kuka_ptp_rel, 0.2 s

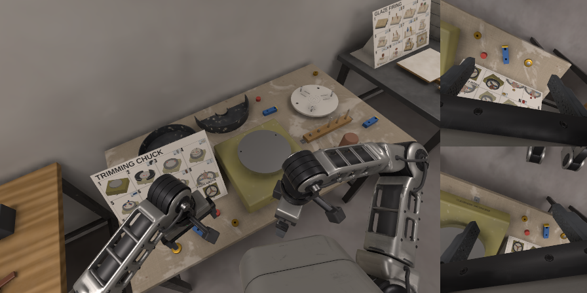R joints 117 62 -76 126 -55 111 -130, 283 -229 309, 0 0 -100, -39 92 0, 110. L joints 118 10 -88 82 -64 100 -105, 403 -15 313, 0 0 -100, 0 100 0, 110. Torso joints 292. Base. Camera 183 -17 895, 52 -28 -80, -61 -79 -12

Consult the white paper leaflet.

R: PTP_REL {A1 0.80, A2 -0.40, A3 0.03, A4 -0.76, A5 0.64, A6 0.53, A7 0.04}
L: PTP_REL {A1 0.47, A2 -0.19, A3 0.27, A4 -0.69, A5 0.34, A6 0.59, A7 -0.25}
SET_torso({t1 -12.7})
